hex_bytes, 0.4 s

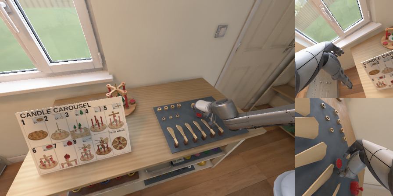R 342 563 493, 33 89 30, -65 -2 76, 30, tips 13 19 134, 16 83 135, 6 47 80, -11 43 71. L -539 162 234, 1 100 0, 41 0 -91, 104, tips 9 10 133, 25 -112 135, 6 -113 135, -11 -113 131. Base. Camera 1389, 0 66 75, 100 0 0

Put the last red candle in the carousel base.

8547FF89E800800800B6E800800800800800800800800800800800800800800800800800800000800800800800800800800800800800800800800800800
